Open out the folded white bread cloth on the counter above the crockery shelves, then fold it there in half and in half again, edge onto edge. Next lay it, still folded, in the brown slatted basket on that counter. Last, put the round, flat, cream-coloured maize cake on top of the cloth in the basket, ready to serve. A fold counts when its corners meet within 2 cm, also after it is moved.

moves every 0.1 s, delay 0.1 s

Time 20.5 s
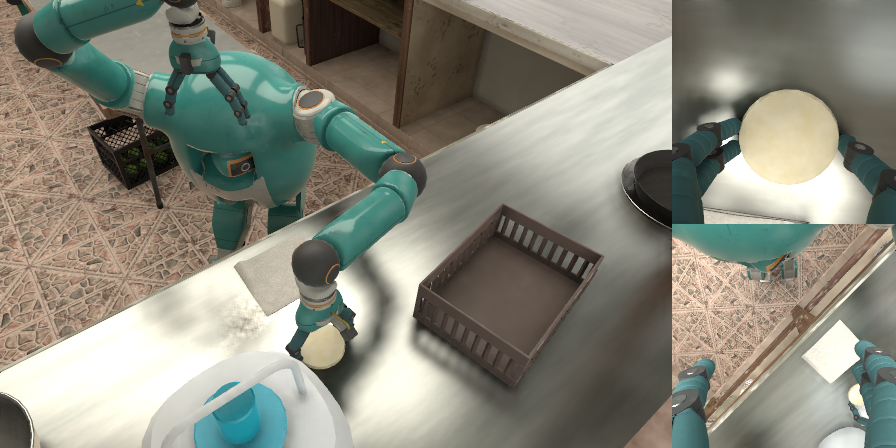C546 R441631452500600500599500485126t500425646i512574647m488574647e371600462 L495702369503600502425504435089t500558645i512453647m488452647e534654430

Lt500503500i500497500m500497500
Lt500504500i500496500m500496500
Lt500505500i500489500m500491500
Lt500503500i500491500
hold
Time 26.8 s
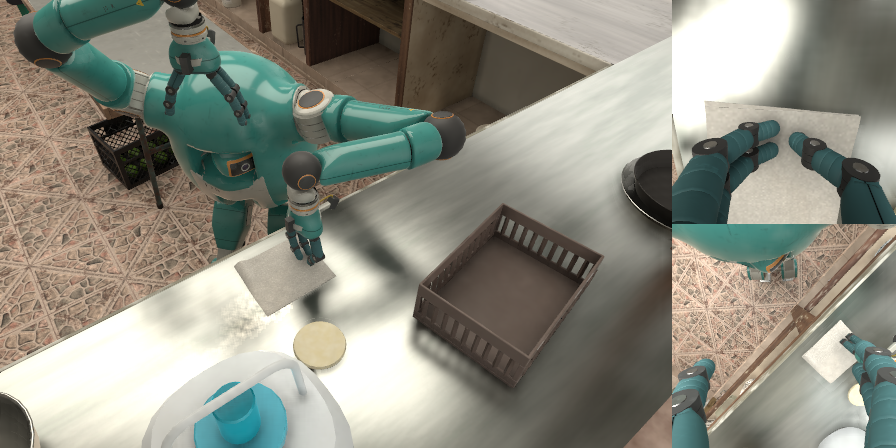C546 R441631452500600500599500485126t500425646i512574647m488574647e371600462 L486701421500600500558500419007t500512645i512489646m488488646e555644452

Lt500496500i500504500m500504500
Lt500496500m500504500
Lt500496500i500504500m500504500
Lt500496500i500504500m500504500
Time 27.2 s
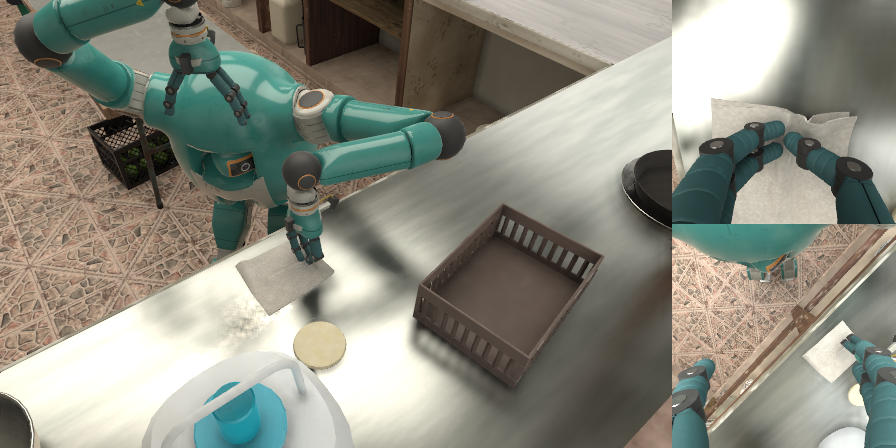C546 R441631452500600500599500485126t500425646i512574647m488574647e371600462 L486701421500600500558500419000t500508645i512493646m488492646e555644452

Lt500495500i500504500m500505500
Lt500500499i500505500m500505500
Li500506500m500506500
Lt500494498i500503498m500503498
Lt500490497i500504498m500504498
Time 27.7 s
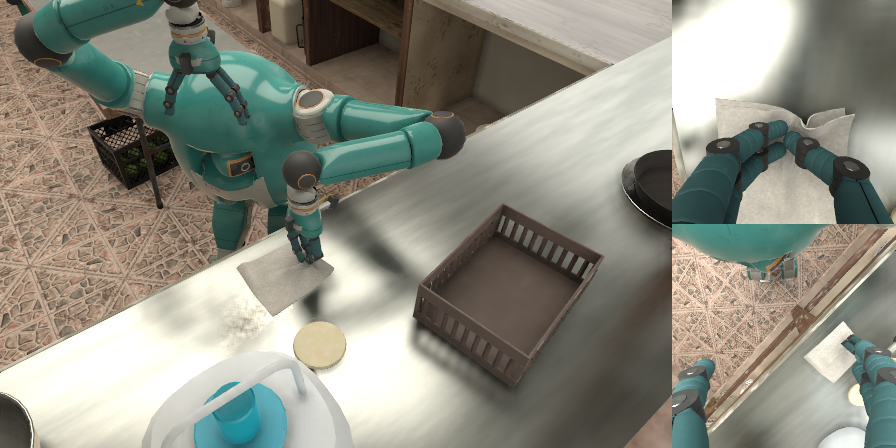C546 R441631452500600500599500485126t500425646i512574647m488574647e371600462 L486701421500600499558500419000t500509646i512496647m488496647e555644452

hold
Li500504498m500503498
Lm500504498
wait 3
L498496499
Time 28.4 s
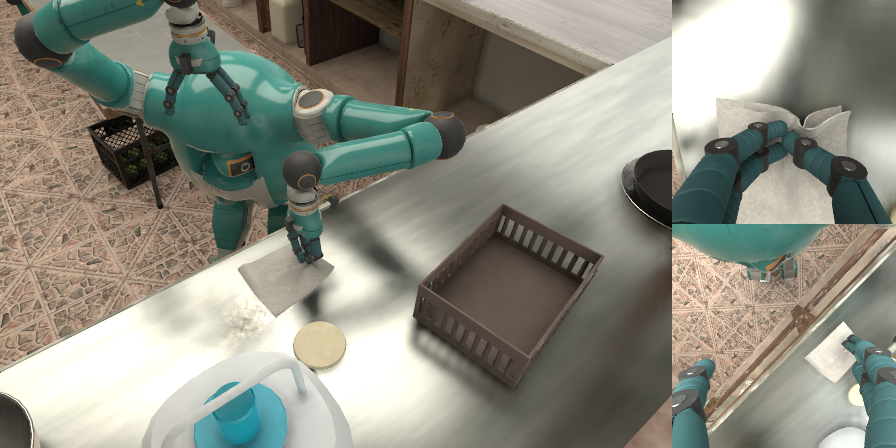C546 R441631452500600500599500485126t500425646i512574647m488574647e371600462 L486701421500600499558499419000t500506646i512495647m488496647e555644452

L496489498
L495485496
L495486497
L497491498
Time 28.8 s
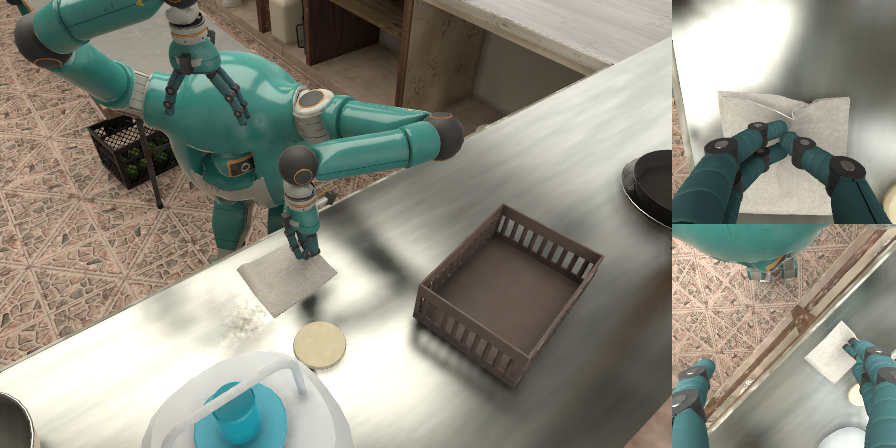C546 R441631452500600500599500485126t500425646i512574647m488574647e371600462 L485696420500600500558500419000t500505646i512495647m488497646e554644450

hold
hold
hold
R490508495500497500500t500508500i500492500m500492500 L492490495
R481515491500493500500t500512500i500488500m500488500 L484480489
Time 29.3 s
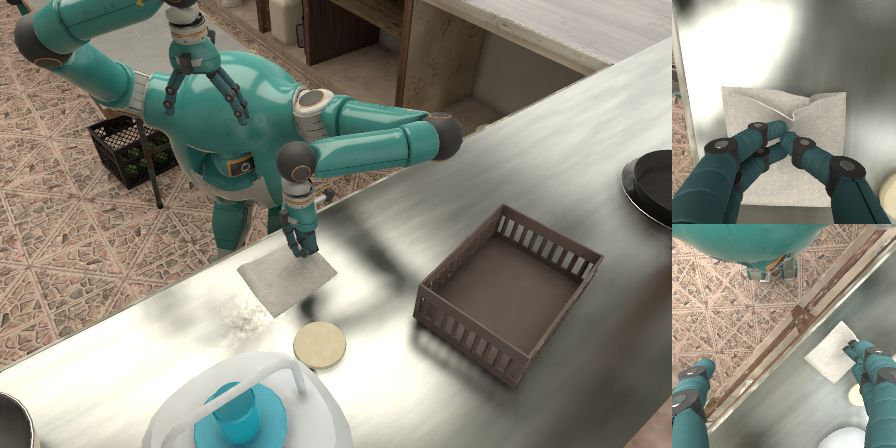C546 R441631452500600500599500485126t500425646i512574647m488574647e371600462 L484695420500600500558500419000t500505646i512495647m488497646e553643449

R476518488500491500500t500511500i500489500m500489500 L479479485
R477518489500491500500t500508499i500490499m500490499 L478482484
R480518490500492500500t500507500i500489500m500489500 L478484484
R481517489500492500500t500506500i500489500m500489500 L477486483
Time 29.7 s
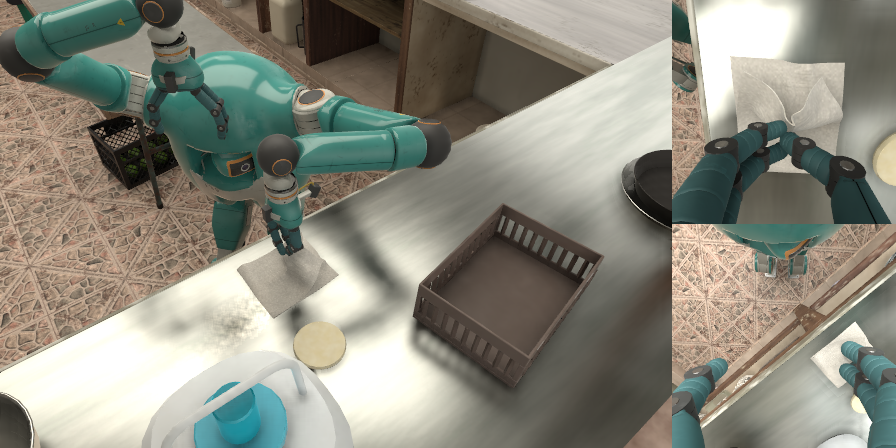C546 R431638448500600500600500497104t500438646i512560647m488560647e362606458 L476687414500600500558500419000t500505646i512495647m488497646e545642441

R481518489501491500500t500506500i500488500m500488500e481512496 L476488481
R481518489501491501500t500507500i500489500m500489500 L475491481
R483518489500491501500t500508500i500489500m500489500 L475494482e475497485
R484519489500491500500t500508500i500488500m500488500 L475498482e474497486
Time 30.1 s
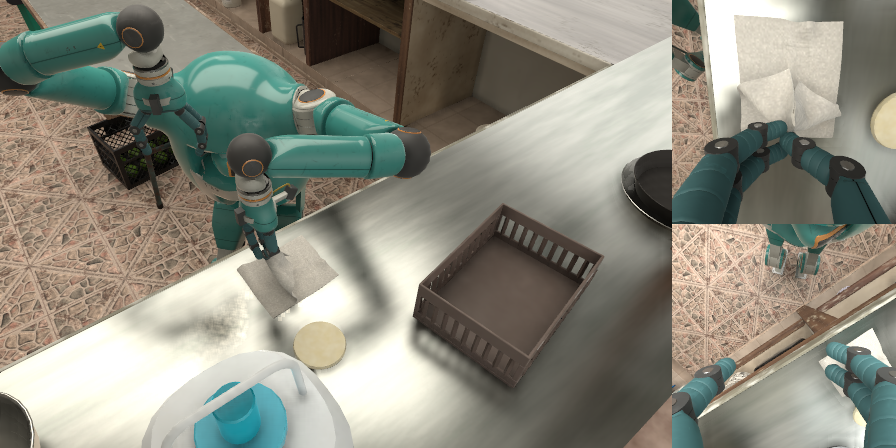C546 R423646443500600500599500510083t500446646i512545647m488545647e353612456 L465681406500600500559500419000t500505646i512495647m488497646e533641432

R485519489500491500500t500509500i500495500m500495500 L475502481e475500487
R486519489500491500500t500509500i500495500m500495500 L474505480500500501500e474503487
R486519489500491500500t500509500i500496500m500496500 L475507481e474504488
R487518489500491500500t500501500i500499500m500499500 L475508481e474502490
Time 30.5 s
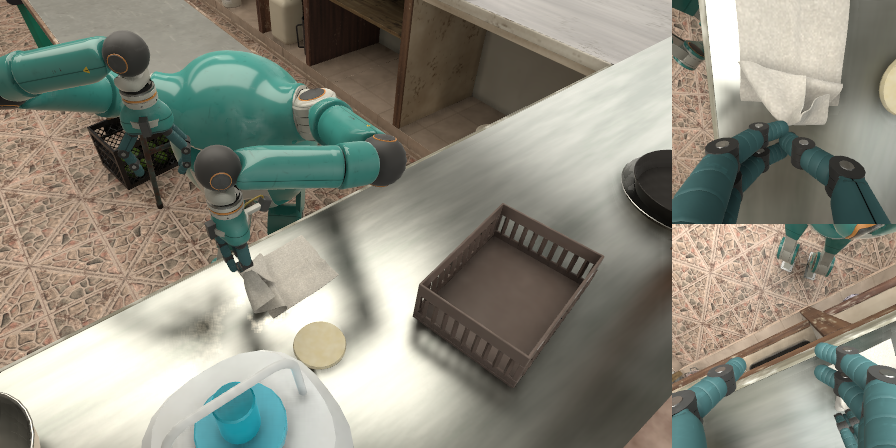C546 R416655438500600500597500524063t500457646i512536647m488536647e347618454 L454682397500600500559500419000t500504645i512496646m488497646e521641426

R487518490500491500500t500507499i500492499m500492499 L476509482e474502491
R487520490500491500500t500503500i500499500m500499500 L476511483e474506491
R488519489500490500500t500505500 L477514483t500499500i500501500m500501500
R489519489500490500500i500502500m500502500 L478518483
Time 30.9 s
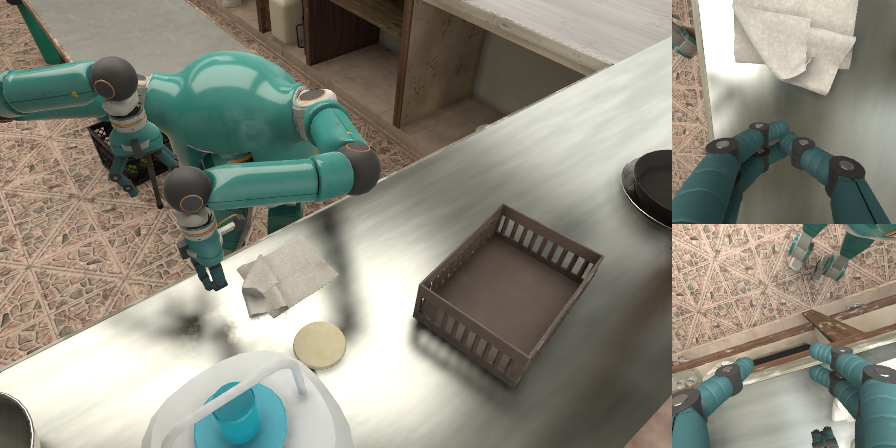C546 R410663433500600500593500537051t500463645i512531647m488531647e341625453 L443686390500600500558500419000t500504645i512496646m488497646e510642422

R490520489500490500500 L479519484t500500499i500501500m500500499
R490520489499490500500 L478518484t500500499i500501500m500500499
R491520490499490500500 L478517484
R492518491500491500500 L480515485t500498499i500502499m500501500
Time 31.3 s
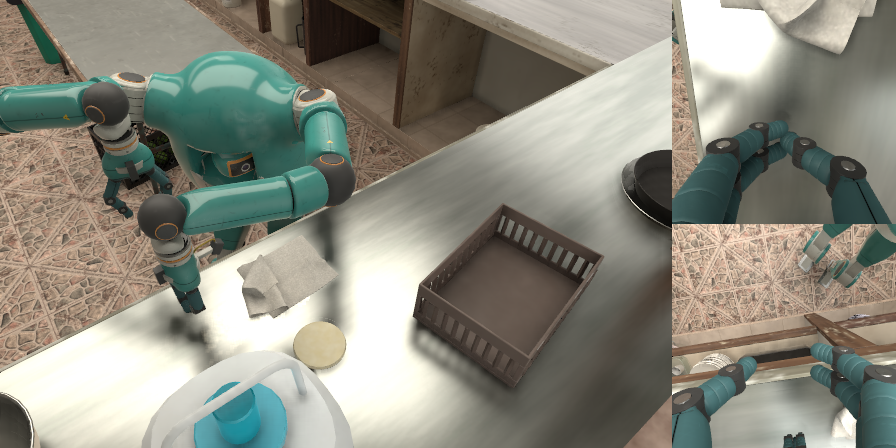C546 R406672428500600500586500552050t500466646i512533647m488533647e337632452 L433694382500600500558500419000t500505645i512496647m488496646e498647419

R495511494500494500500 L488509491t500497499m500502500
L496503497
R501500500
Lt500498499m500501499
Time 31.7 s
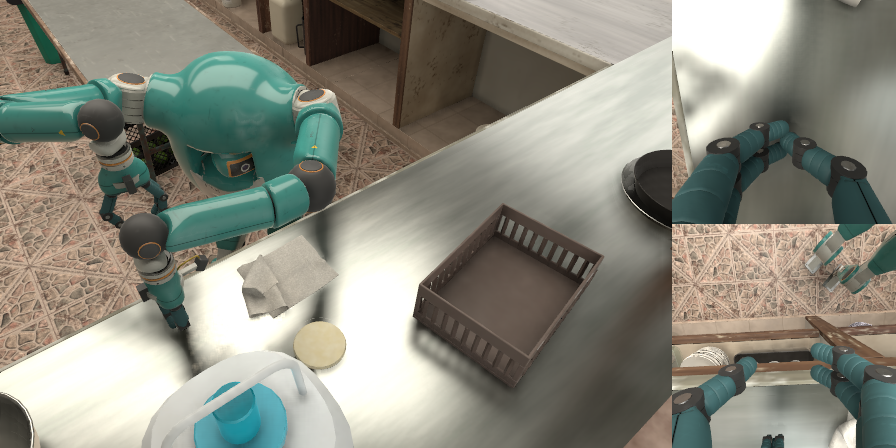C546 R403677426500600500580500559050t500466646i512533647m488533647e335636451 L428698378500600500558500419000t500505645i512496647m488496646e491649418

Li500501499
hold
R500500500
Li500502499
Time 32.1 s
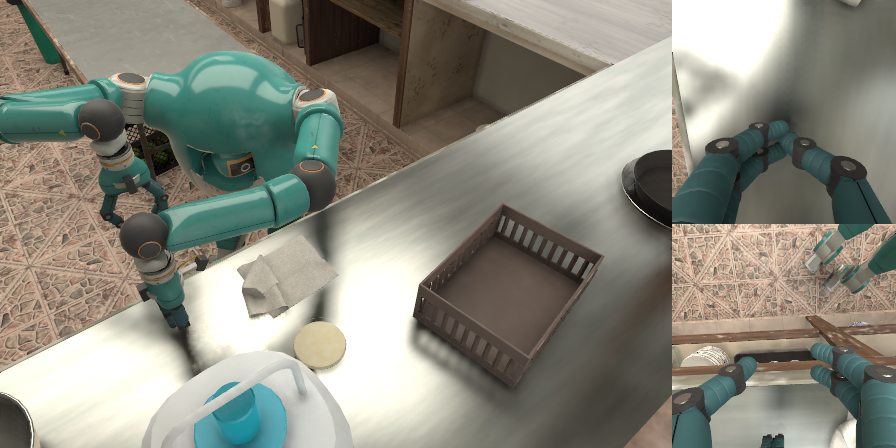C546 R404677426500600500581500559050t500466646i512533647m488533647e335636451 L428698378500600500558500419000t500505645i512496646m488496646e491649418

Lt500498499
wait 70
L511489506500506500500t500499500i500501500m500501500
L522478513500512500500t500507500i500493500m500493500
L527477515500514500500t500515501i500485501m500485501
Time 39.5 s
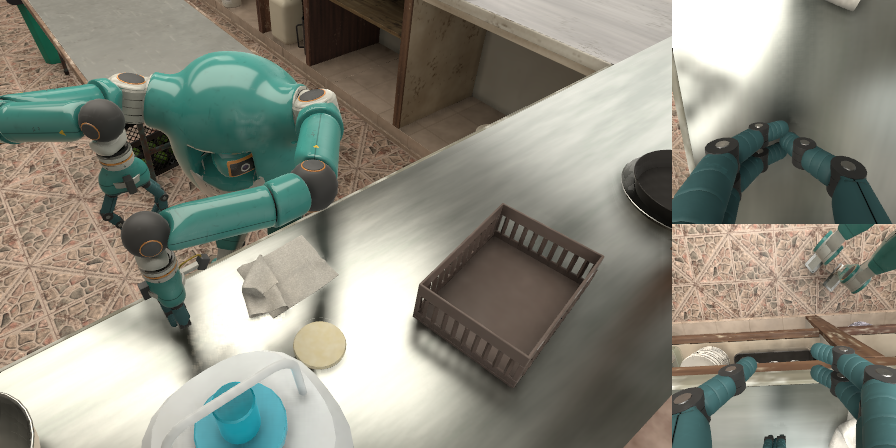C546 R404677426500600500581500559050t500466646i512533647m488533647e335636451 L430696379500600500555500417000t500505645i512496646m488496646e493648418

L526483515500514500500t500518500i500482500m500484500
L525490515500514500500t500513500m500487500
L525496515500514500500m500492500
L525500514501513500500
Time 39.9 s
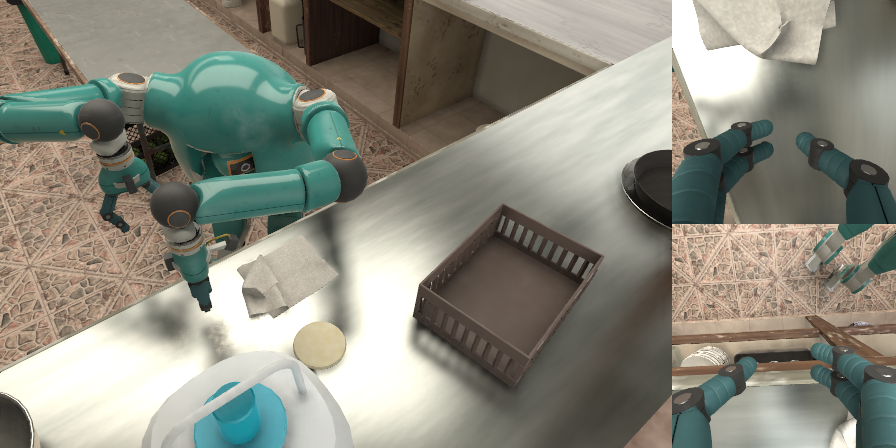C546 R404677426500600500581500559050t500466646i512533647m488533647e335636451 L441688386500600499537499407024t500522645i512480647m488481646e507645421

L524501514501513500500
L524502514500513499500
L524503514500512499500
L524504514501511500500
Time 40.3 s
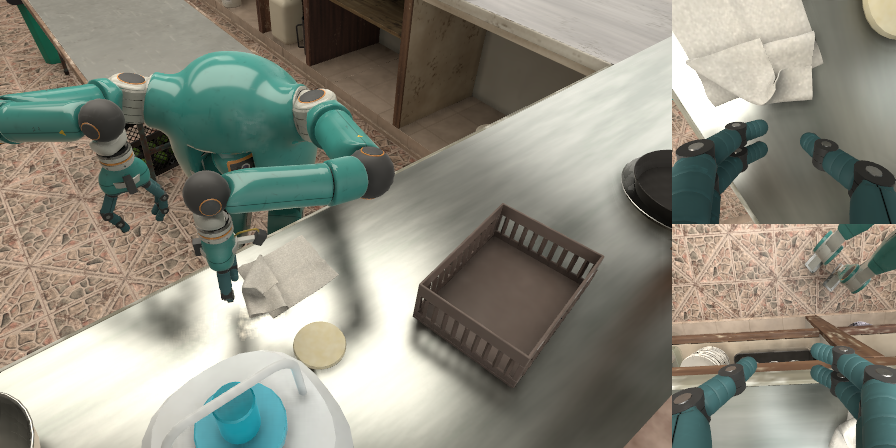C546 R404677426500600500581500559050t500466646i512533647m488533647e335636451 L452688392500600499517499401030t500524645i512477646m488477646e519645424

L522504513501511500500
L514503508
L504500502500502500500
hold
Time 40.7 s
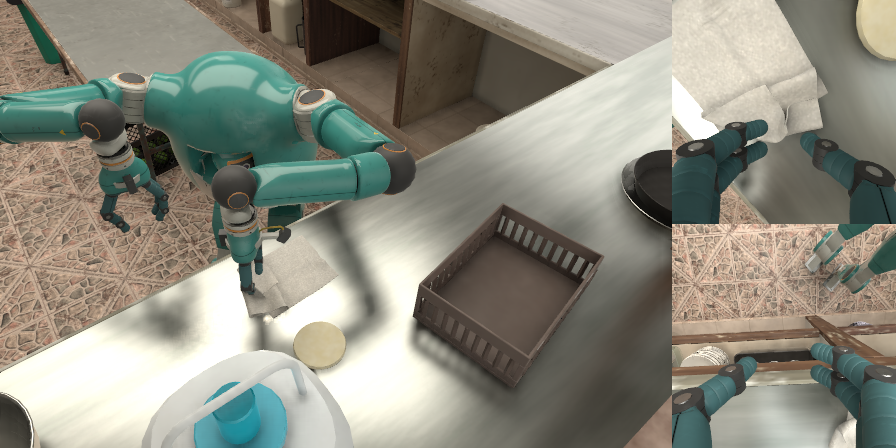C546 R404677426500600500581500559050t500466646i512533647m488533647e335636451 L461690397500600500503500400030t500524645i512477646m488477646e528646428

hold
L500509500
L501518500
L501521500
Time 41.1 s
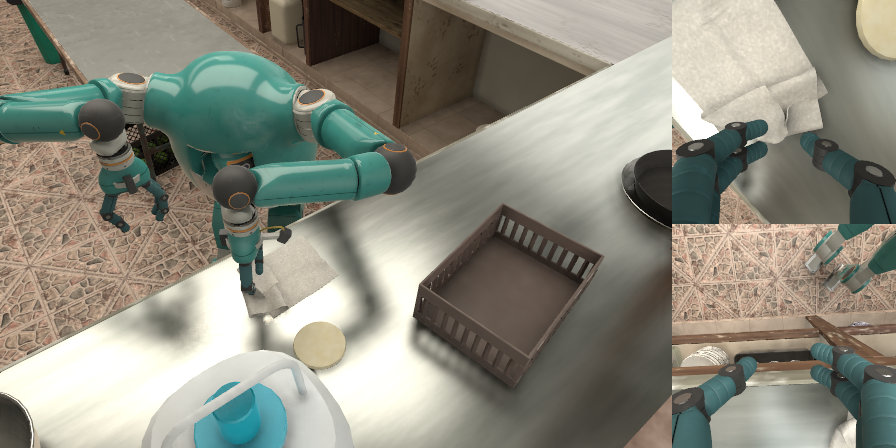C546 R404677426500600500581500559050t500466646i512533647m488533647e335636451 L461690397500600500502500400030t500524645i512477646m488477646e528647428

L500519500
L500512500
hold
hold
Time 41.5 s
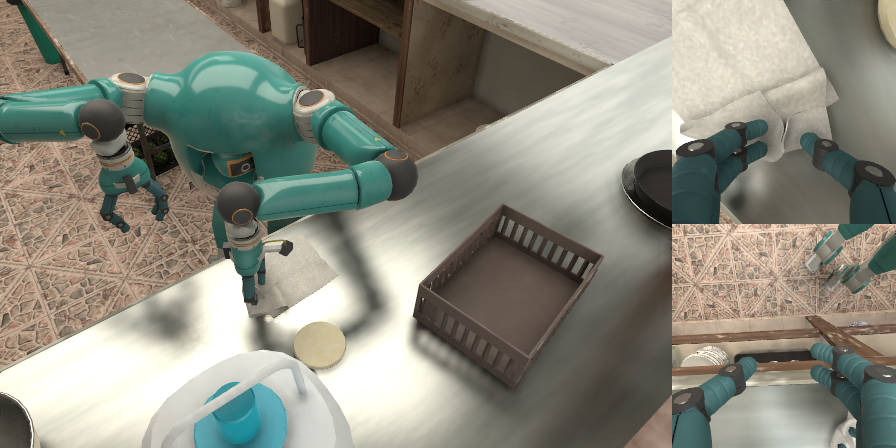C546 R404677426500600500581500559050t500466646i512533647m488533647e335636451 L461699397500600500502500400030t500524645i512477646m488477646e529650428

Lt500496500i500504500m500504500
Lt500495500i500505500m500505500
Lt500495500m500505500
Lt500495500i500505500m500505500
Lt500495500i500505500m500505500
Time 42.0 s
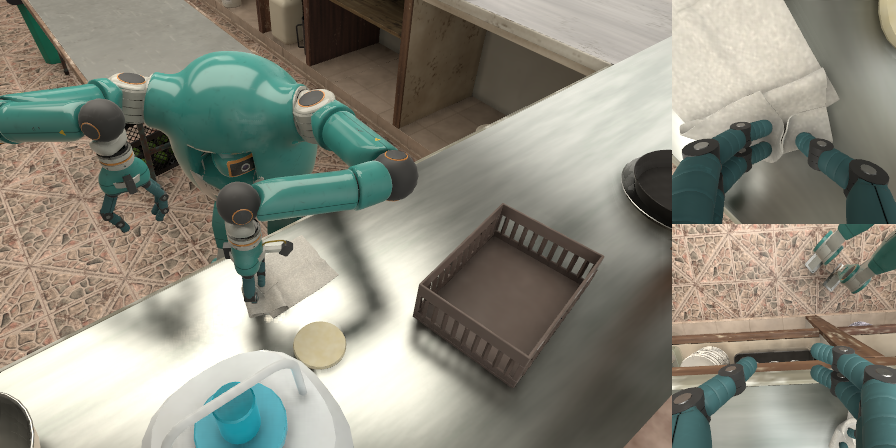C546 R404677426500600500581500559050t500466646i512533647m488533647e335636451 L461699397500600500502500400021t500520645i512481646m488481647e529650428

Lt500495500i500505500m500505500
Lt500495500i500505500m500505500
Lt500495500i500505500m500505500
Lt500495500i500505500m500505500
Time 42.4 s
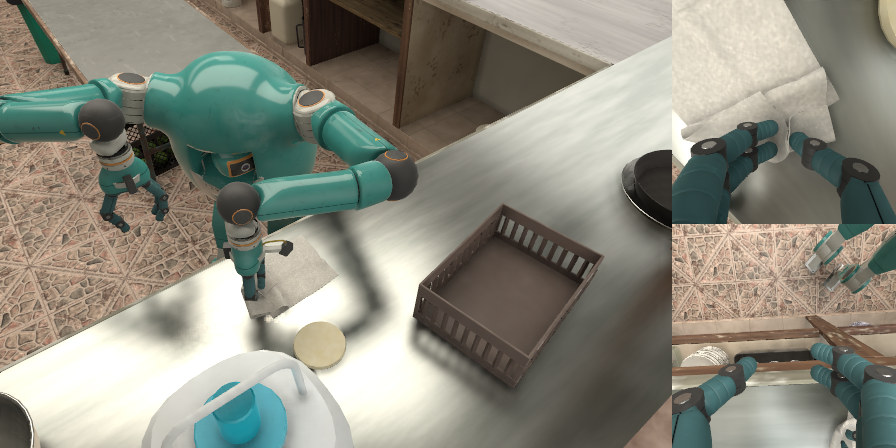C546 R404677426500600500581500559050t500466646i512533647m488533647e335636451 L461699397500600500502500400008t500513645i512487647m488487647e529650428

Lt500495500i500505500m500505500
Lt500495500i500505500m500505500
Lt500495500i500505500m500505500
Lt500495500i500505500m500506500
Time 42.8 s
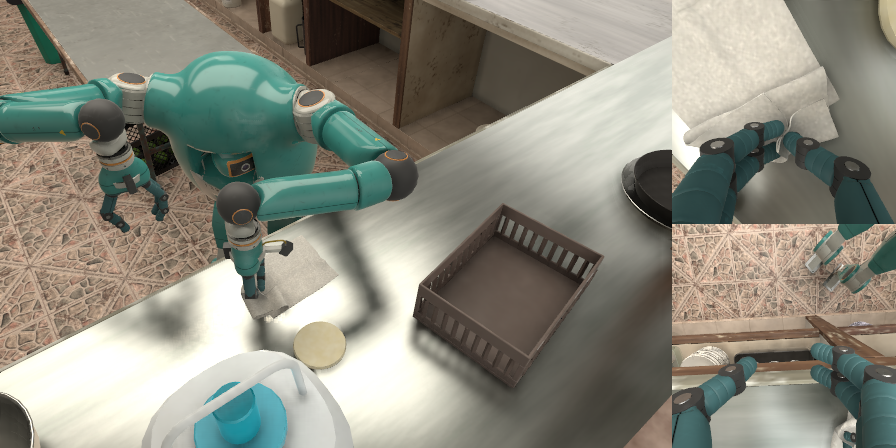C546 R404677426500600500581500559050t500466646i512533647m488533647e335636451 L461699397500600500502500400000t500508646i512492647m488492647e529650428

Lt500494499i500506499m500507499
Lt500497499i500503499m500503499
Lt500493497i500506497m500506497
Lt500491496i500508497m500508497
Lm500508497
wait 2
L496492498500493500500
L492484497500485500500
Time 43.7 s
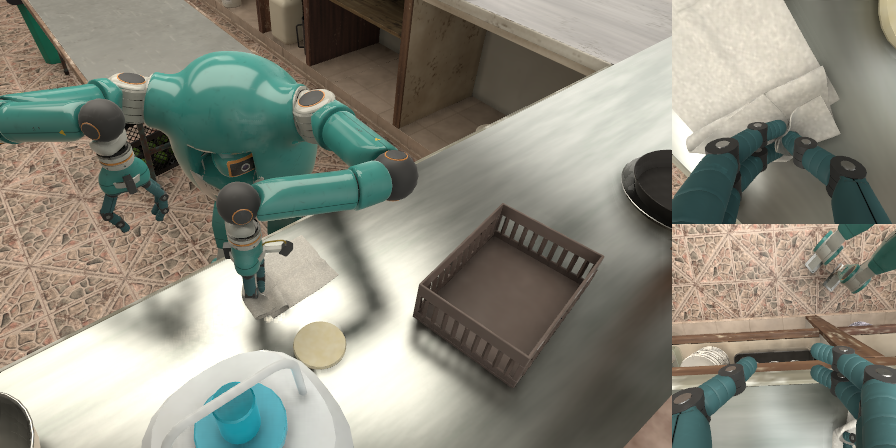C546 R404677426500600500581500559050t500466646i512533647m488533647e335636451 L461699397500600500504500400000t500507647i512494648m488494648e529650428

L490481496500483500500e489487497
L491483496500484500500
L495489497500490500500
L498497499
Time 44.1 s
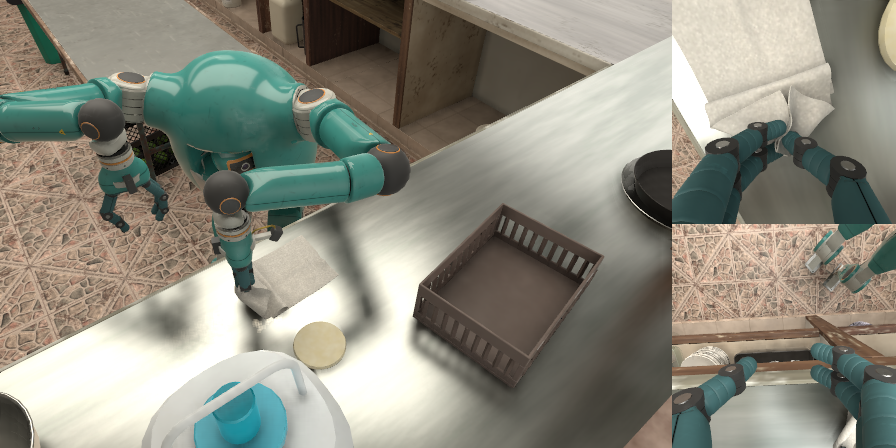C546 R404677426500600500581500559050t500466646i512533647m488533647e335635451 L457691396500600500527500404000t500507647i512494648m488494648e525646426

hold
hold
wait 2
L491496495500492500500
L481492489500484500500
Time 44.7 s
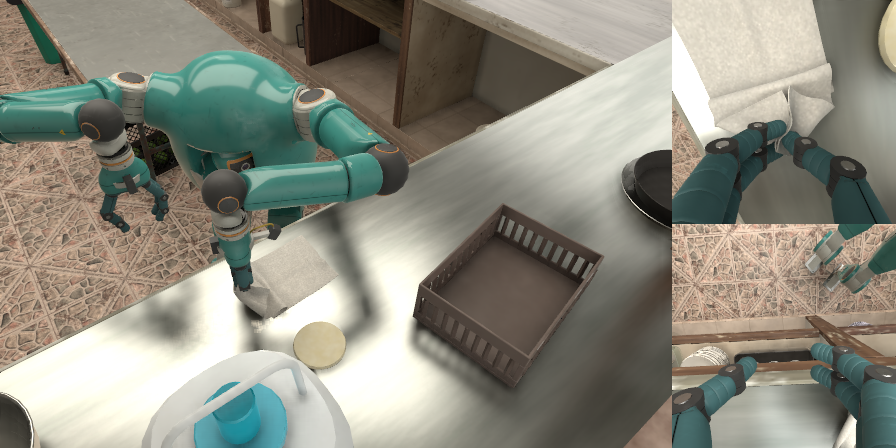C546 R404677426500600500581500559050t500466646i512533647m488533647e335635451 L457691395500600500528500404000t500507647i512494648m488494648e524645426

L477493486500483500500
L477496486500486500500
L476500486500489500500
L475503485500491500500
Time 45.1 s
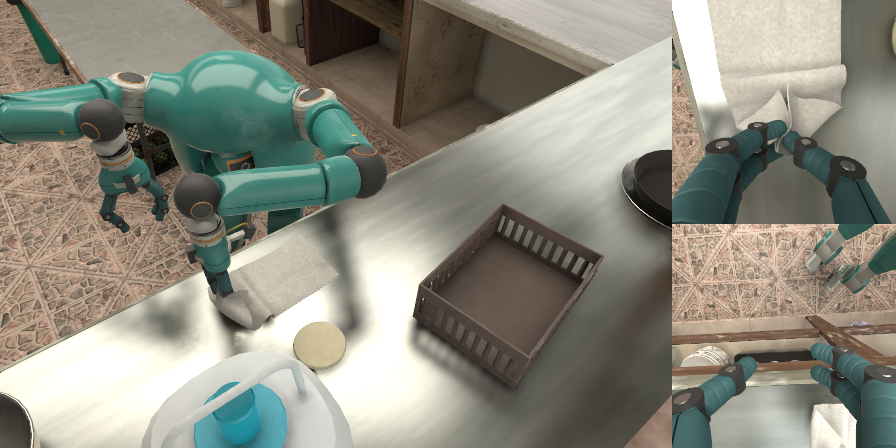C546 R404677426500600500581500559050t500466646i512533647m488533647e335635451 L446688389500600500551500414000t500507647i512494648m488494648e514644423

L474508485500493500500
L474512485499495500500
L474513484
L475512484
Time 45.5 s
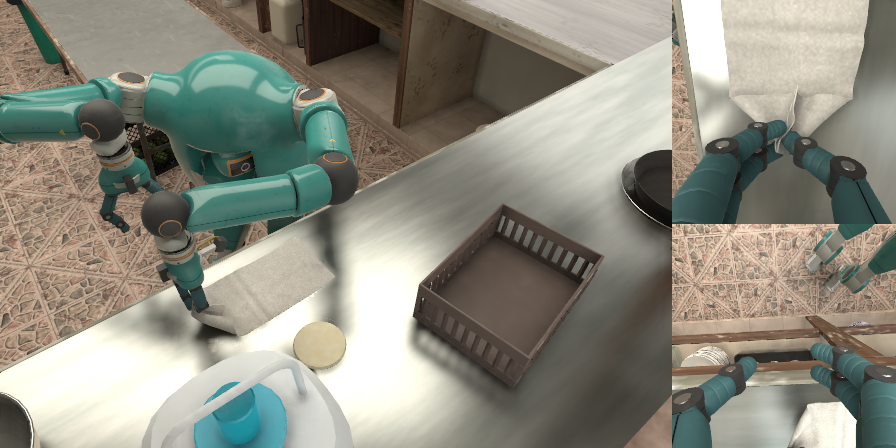C546 R404677426500600500581500559050t500466646i512533647m488533647e335635451 L435692383500600500559500419000t500507647i512494648m488494648e501645420

L476513484
L478513485
L486509491
hold
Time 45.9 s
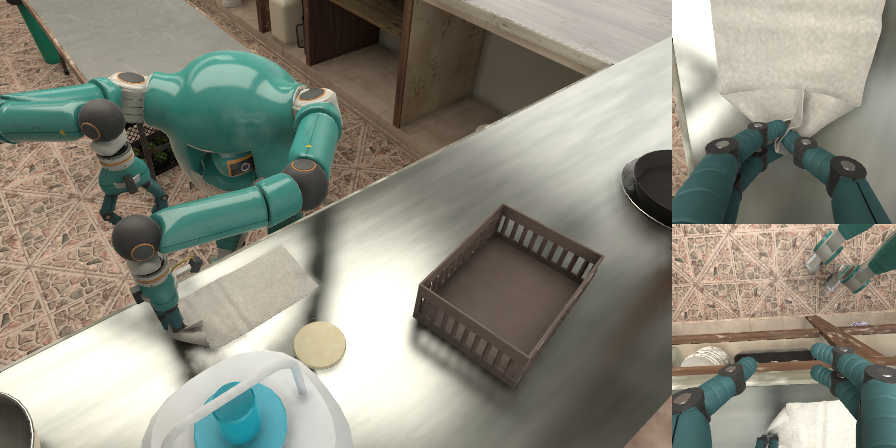C546 R404677426500600500581500559050t500466646i512533647m488533647e335635451 L425698376500600500559500419000t500507647i512494648m488494648e487648418

hold
hold
hold
Lm500507497
Lt500497498i500502498m500502498
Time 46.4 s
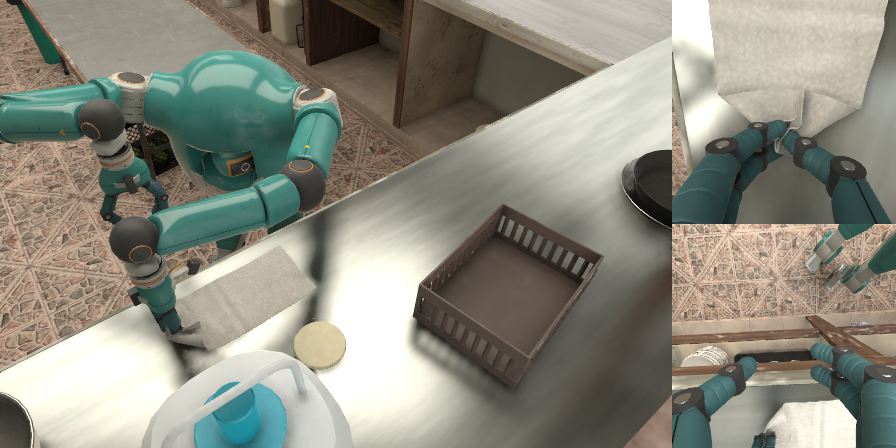C546 R404677426500600500581500559050t500466646i512533647m488533647e335635451 L425698376500600500559500419000t500507647i512494648m488494648e486649418

Lt500507499i500492499m500492499
Lt500514499i500486499m500486499
Lt500514499i500486499m500486499
Li500491500m500491500
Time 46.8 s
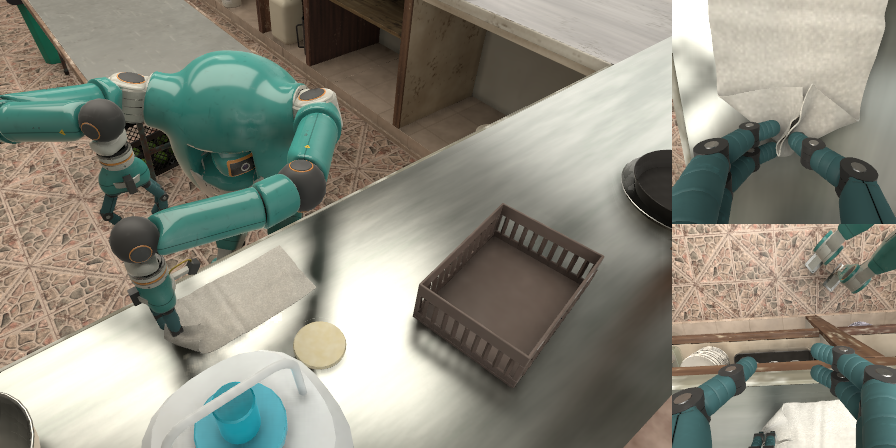C546 R404677426500600500581500559050t500466646i512533647m488533647e335635451 L425698376500600500559500419013t500516646i512485647m488486647e486649418

hold
Lt500501500
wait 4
L500497500
L500485500
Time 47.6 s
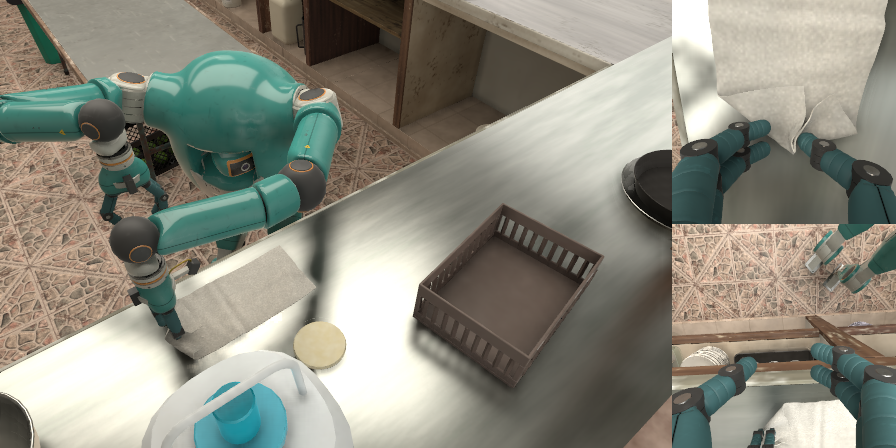C546 R404677426500600500581500559050t500466646i512533647m488533647e335635451 L425698376500600500559500419025t500522645i512480647m488480647e486649418

L500474500
L502477502
L508486506
L520493513
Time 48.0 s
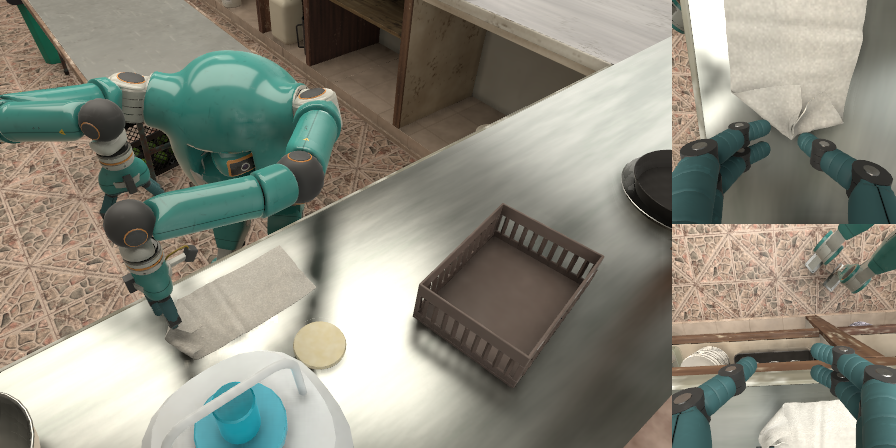C546 R404677426500600500581500559050t500466646i512533647m488533647e335635451 L426689377500600500559500419025t500522645i512480647m488480647e486645419

L531496522
L540498529
R502500498 L543498531
R511504487499500502500 L541499530
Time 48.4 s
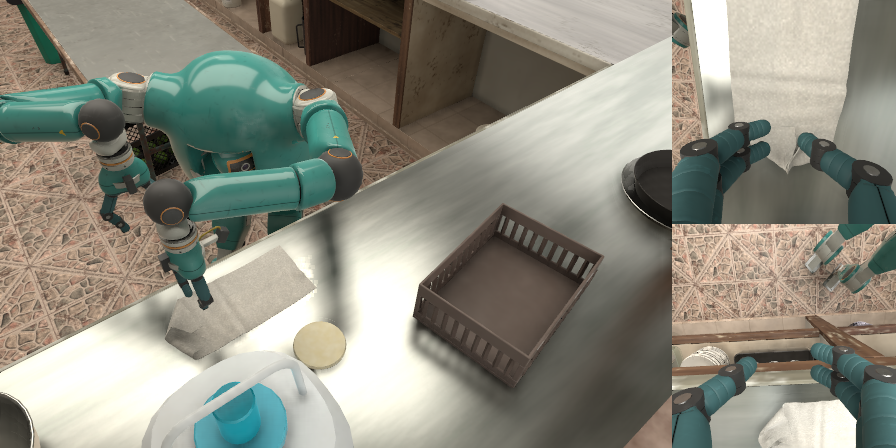C546 R404677426500600500581500559050t500466646i512533647m488533647e335635451 L438687385500600499559499419025t500522645i512480647m488480647e503644420

R522509475498500504500 L539500528
R527511469497500505500e535499483 L537503525
R527511468496500504500 L535505524
R526511469496500504500 L533508524
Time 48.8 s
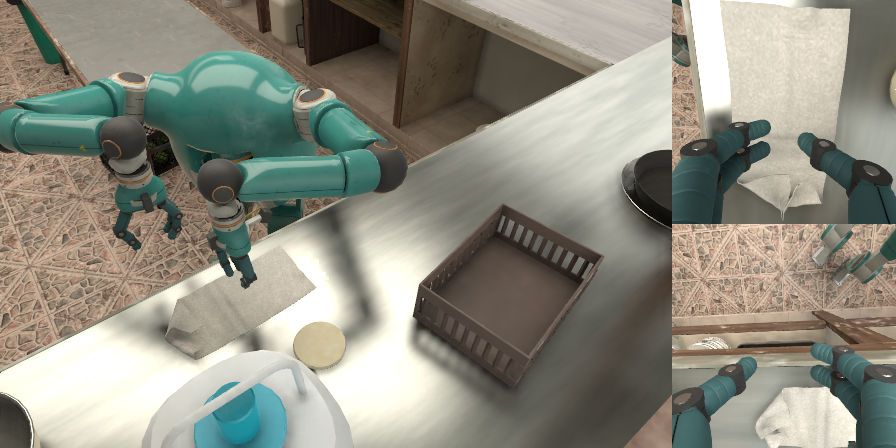C546 R411680416495600497581505559050t500466646i512533647m488533647e346636445 L455687397500600499559499419025t500522645i512480647m488480647e524644426

R527511469496500504500 L532509524e534498521
R527511469496500504500 L533512523
R527511469496500504500 L530512522
R527511469497500504500 L519508514
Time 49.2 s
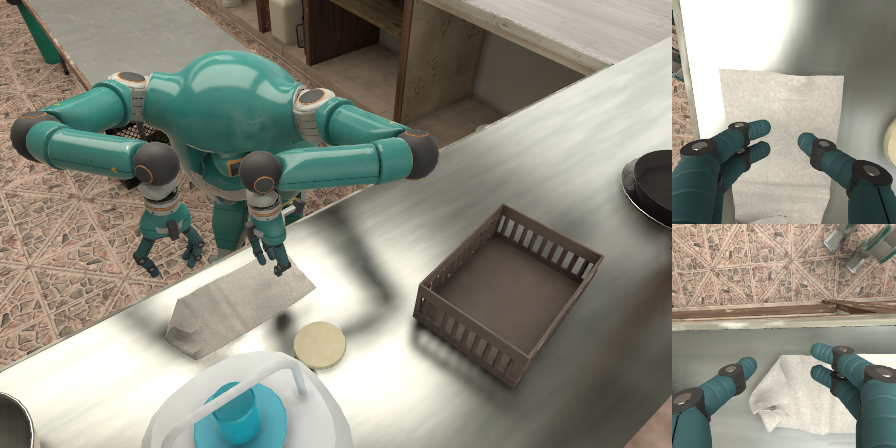C546 R425686401488599492580514558050t500466646i512533647m488533647e363637440 L471692409500600499559500419025t500522645i512480647m488480647e539644435

R527510469496500504500
R526511469496500504500
R524510471496499504500
R515506483
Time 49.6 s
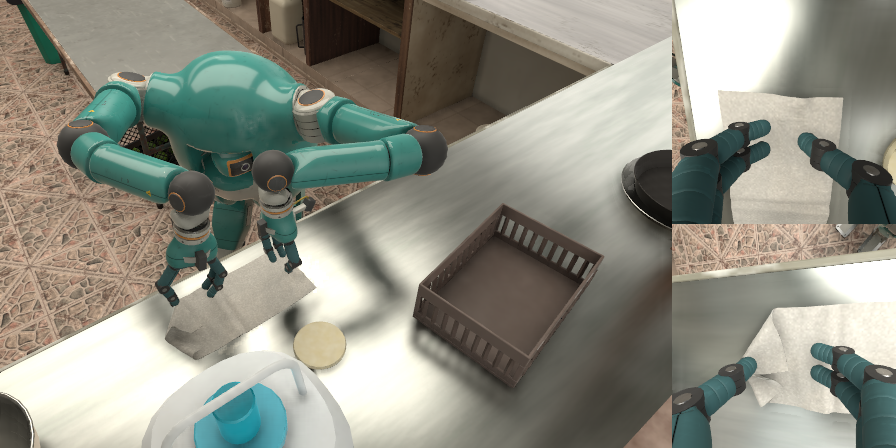C546 R436690387482598487579522558050t500466646i512533647m488533647e384641438 L474693411500600500559500419025t500522645i512480647m488480647e544644439

hold
R500500499
hold
hold
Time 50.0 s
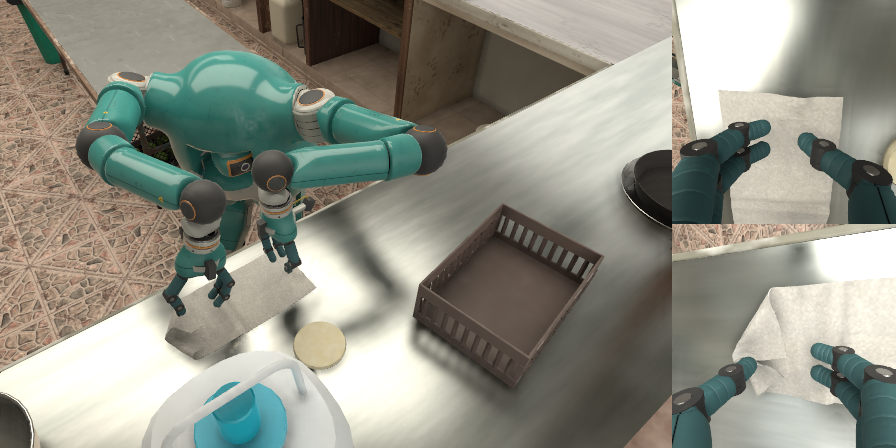C546 R439691384481597486578524558050t500466646i512533647m488533647e391642439 L474693411500600500559500419025t500522645i512480647m488480647e544644439

L497510501503499501500
R499502499 L494520502504499503500
R500513497 L496522501503500502500
R501522495 L499518500
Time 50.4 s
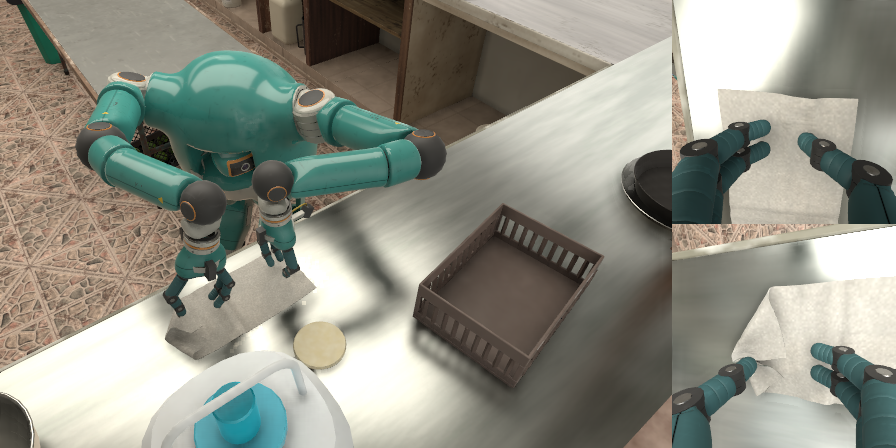C546 R439692384481597485578524558050t500466646i512533647m488533647e391642439 L473699412497600504559505420025t500522645i512480647m488480647e544646439

R499519493 L500510500
R496510491
R490504489e498500500 Lt500501501
R484501487
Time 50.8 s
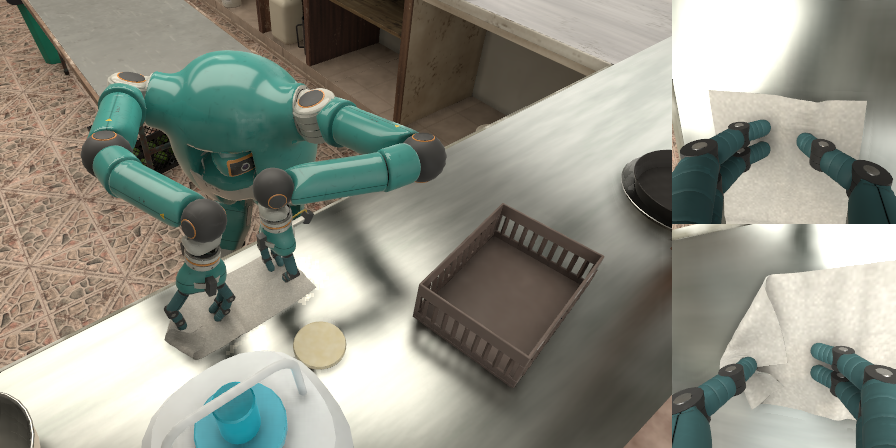C546 R438699381481597485578524558050t500466646i512533646m488533646e392647438 L473701412497600503559504420024t500521645i512480647m488480647e544648438

R478501486499500500500 Lt500502502
R475501485499500499500
R473502484
R474502483499500500500m500497500 Lt500503501
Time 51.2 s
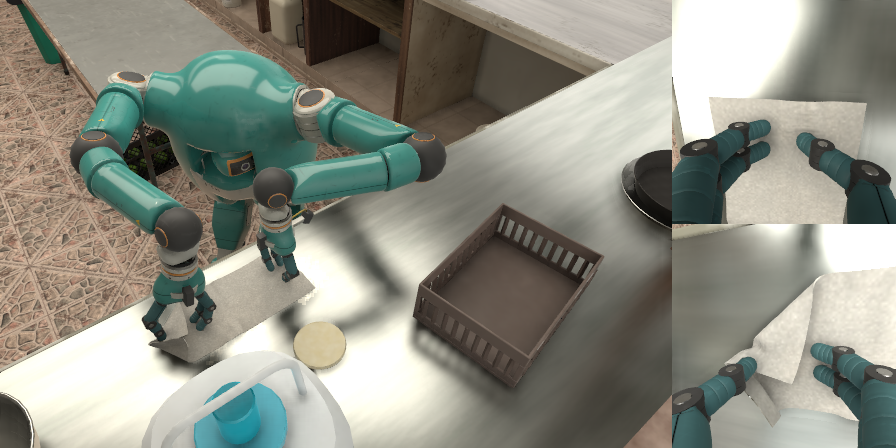C546 R428699375482597485578523558052t500466646i512533646m488536646e387647437 L473701412497600503559504419024t500520645i512480647m488480647e544648438

R474502483m500493500 Lt500503501
R474502483498501501500t500504499i500498500m500492500
R475501484t500510498i500493499m500489499 L502504500
R474502483t500516496i500488498m500477498 Lt500504502
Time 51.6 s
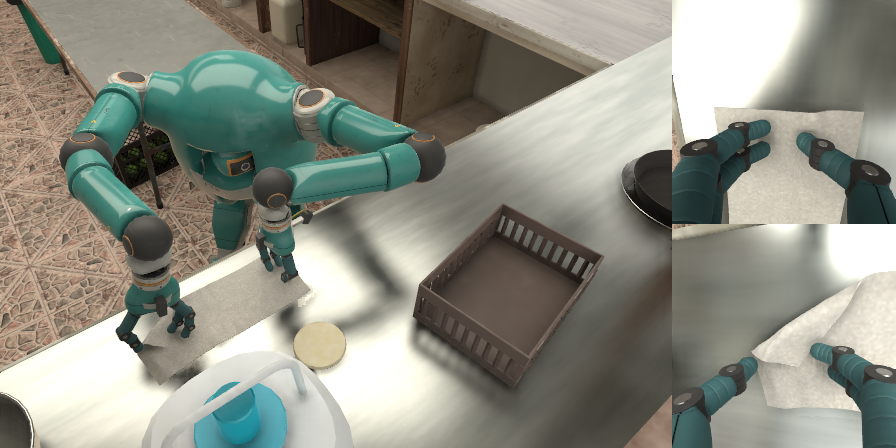C546 R420698369484597484578522558058t500468645i512532646m488553646e383647436 L472701411497600503559504419024t500520645i512480647m488480647e544648438

R474500483498501502500t500521493i500484496m500464497
R475498483t500499501i500501501m500495501
R473495483t500484504i500511502m500477500
R475494484498501501500m500469499 Lt500505501
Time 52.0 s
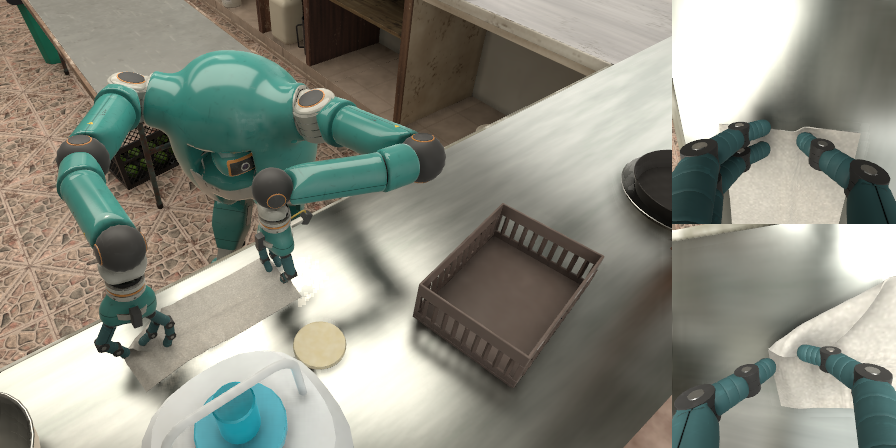C546 R411698363485597483578522558045t500480643i512523645m488562645e381648436 L472701411496600503558504419024t500520646i512480647m488480647e544648438

R482495488m500456500
Rm500464498
Rm500496500
Ri500501500m500507501
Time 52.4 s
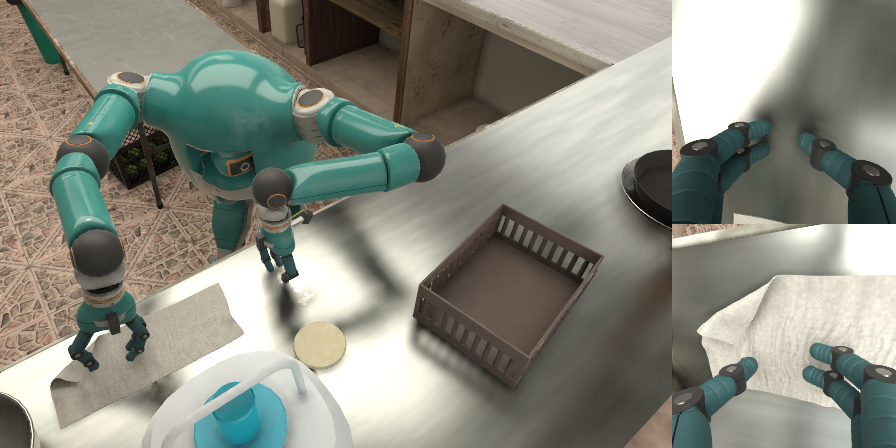C546 R405696359484597482578524557045t500466646i512532646m488523645e381648436 L472701412497600503559504419025t500522645i512480647m488480647e544648438

Rm500509501
Rm500506501
hold
R501500499
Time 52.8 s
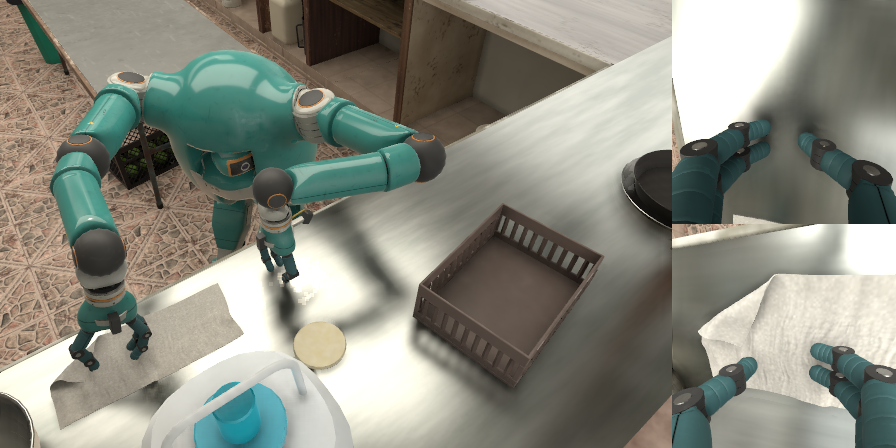C546 R405696359484597482578524557050t500466646i512533646m488532647e381648436 L472701412497600503559504419025t500522645i512480647m488480647e544648438

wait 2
Lt500504502
hold
R499495502502500499500t500509500i500492500m500491500 L499497499500500499500t500514501i500491500m500491500
R497486506506498498500t500512500i500488500m500488500 L496485497498500498500t500520501i500487500m500487500
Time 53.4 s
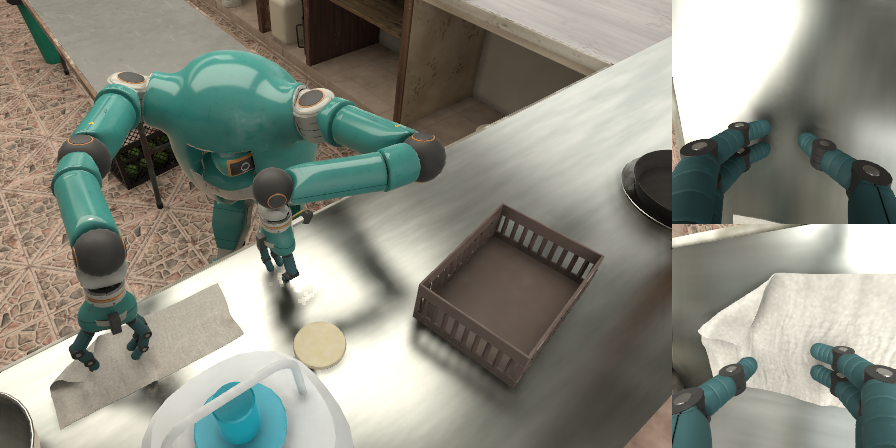C546 R405696359484597482578524557050t500466646i512533646m488533647e381648436 L472701412497600503559504419025t500522645i512480647m488480647e544648438

R495481510509496497500t500512500i500488500m500487500 L488478491497500498500t500514500
R493484513508495496500t500512500i500488500m500488500 L480482485t500502499i500494500
R491489514507494496500t500504499i500498500m500497499 L472489477499501500500t500496499
R489493516506493496500t500513495i500491497m500490496 L465493469500502500500
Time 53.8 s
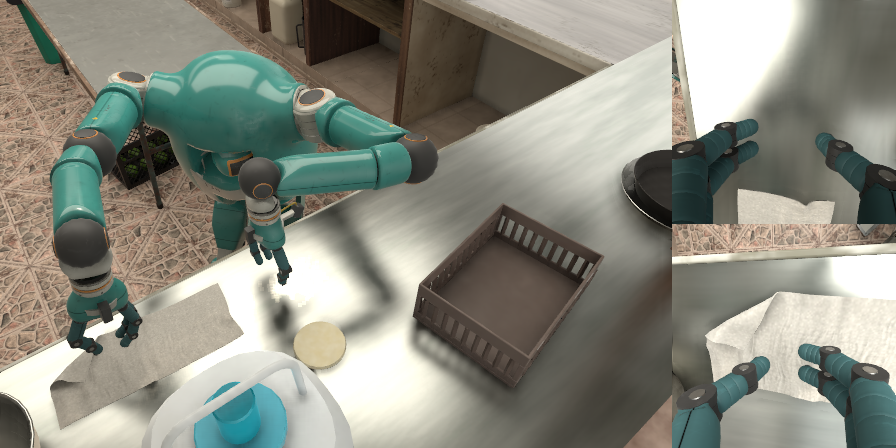C546 R404690363488599490577516562026t500478646i512521646m488521647e383645437 L469695409500600500559500419054t500539647i512468647m488468647e538646434

R490494518505491496500t500502499i500499499m500498499e462494502 L464495467500502500500
R488495520505489496500t500509497i500492498m500492498e462494504 L464497469500502500500e458498482
R488496522504487496500t500514494i500488496m500488496 L467501472
R487497523503486495500t500497501i500502501m500502501 L469506473501501502500
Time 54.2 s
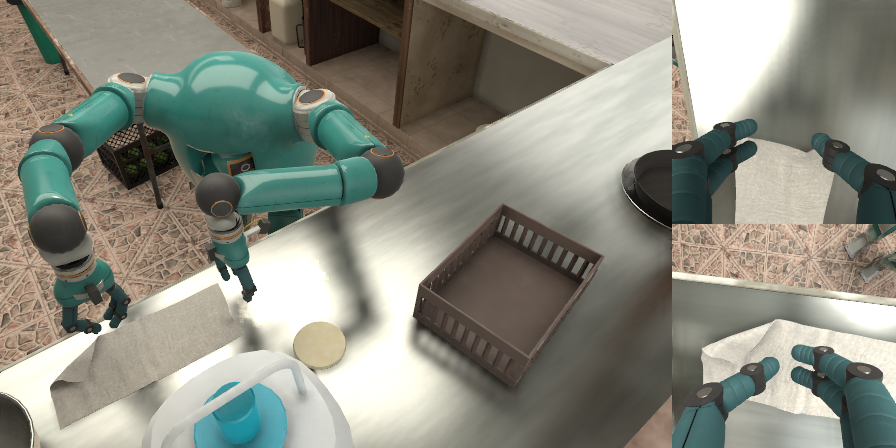C546 R399687371495600498567505574009t500488643i512514645m488513645e368643438 L452692394500600501557501418051t500535646i512467647m488467647e520646424

R489500519502489496500t500501500i500498500m500499500 L476513479
R495500509t500490505i500506503m500507503 L487515487501501501500
R500500502i500503502m500504502 L495516494
L499517498
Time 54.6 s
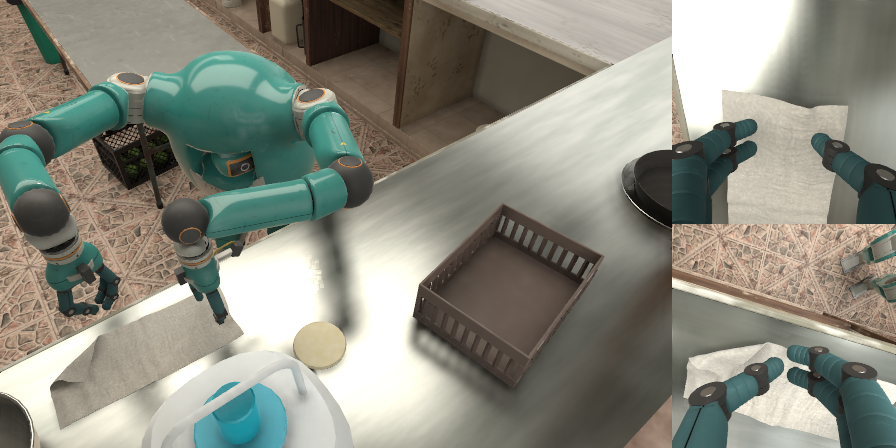C546 R395686379500600500555500583003t500490643i512511645m488510645e354643440 L442697385499600503555503417051t500535646i512467647m488467647e508649420

L500514500
hold
R500500500 L500503501
hold
